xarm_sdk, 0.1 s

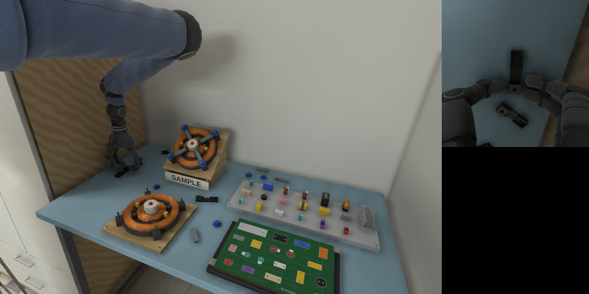R 671 164 10, 0 0 -100, -23 97 0, 33, tips 0 -28 158, 15 27 160, -15 26 160. Base. Camera 87 -697 583, 76 48 -44, 54 -84 1
arm.set_servo_cartesian([670.7, 164.5, 10.5, -179.9, -0.3, -166.5])
arm.set_gripper_position(182)
arm.move_thumb(0.0, -28.4, 158.3)
arm.move_index(15.2, 26.8, 160.4)
arm.move_middle(-15.2, 26.4, 160.0)
base.move(0.0, 0.0, 0.0)

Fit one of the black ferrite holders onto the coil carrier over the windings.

arm.set_servo_cartesian([670.3, 164.9, 3.3, -179.9, -0.2, -166.4])
arm.set_gripper_position(184)
arm.move_thumb(0.0, -28.5, 158.2)
arm.move_index(15.2, 27.1, 160.5)
arm.move_middle(-15.2, 26.2, 160.0)
